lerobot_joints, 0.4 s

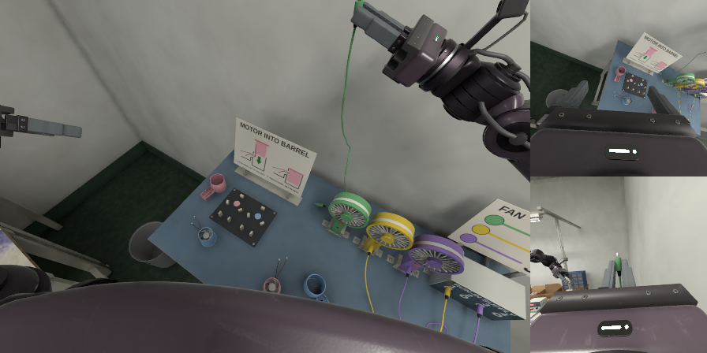R joints 44 61 -35 117 -6 21 82, 538 -78 607, 39 87 30, 91 -41 0, 11. L joints 46 134 -55 117 -28 45 -72, 380 469 435, 56 -39 -73, -22 -92 32, 110. Torso joints 841. Base. Camera 125 12 741, 56 9 -82, 15 -99 0
{"right_j1.pos": 43.6, "right_j2.pos": 60.7, "right_j3.pos": -35.4, "right_j4.pos": 116.5, "right_j5.pos": -6.2, "right_j6.pos": 20.8, "right_j7.pos": 81.8, "right_grip.pos": 10, "left_j1.pos": 46.3, "left_j2.pos": 134.4, "left_j3.pos": -55.3, "left_j4.pos": 117.0, "left_j5.pos": -28.1, "left_j6.pos": 45.0, "left_j7.pos": -72.3, "left_grip.pos": 100, "t1.pos": 841.1, "forward.pos": 0.0, "left.pos": 0.0, "turn_left.pos": 0.0}

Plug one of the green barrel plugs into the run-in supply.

{"right_j1.pos": 45.8, "right_j2.pos": 58.4, "right_j3.pos": -34.1, "right_j4.pos": 116.8, "right_j5.pos": -6.7, "right_j6.pos": 18.7, "right_j7.pos": 83.6, "right_grip.pos": 0, "left_j1.pos": 46.4, "left_j2.pos": 134.4, "left_j3.pos": -55.3, "left_j4.pos": 117.1, "left_j5.pos": -28.0, "left_j6.pos": 45.1, "left_j7.pos": -72.3, "left_grip.pos": 100, "t1.pos": 841.1, "forward.pos": 0.0, "left.pos": 0.0, "turn_left.pos": 0.0}
